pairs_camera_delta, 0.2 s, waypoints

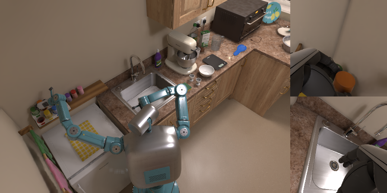R -29 88 1690, 6 66 75, -19 -73 66, 96, tips 15 -12 123, 21 106 124, 4 106 125. L -809 53 1605, -58 -5 81, 68 -58 45, 35, tips 14 -21 124, 21 -71 125, 4 -71 125. Base. Camera 2399, -6 -66 -75

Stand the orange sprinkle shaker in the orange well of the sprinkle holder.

R: position x=+0 y=+0 z=+0 | L: position x=+1 y=+3 z=+4 grip=-15 thumb thumb_x=+2 thumb_y=-13 thumb_z=-3 index index_x=+0 index_y=+9 index_z=-2 middle middle_x=+0 middle_y=+5 middle_z=-2 | base forward=+0 left=+0 turn_left=+0.0
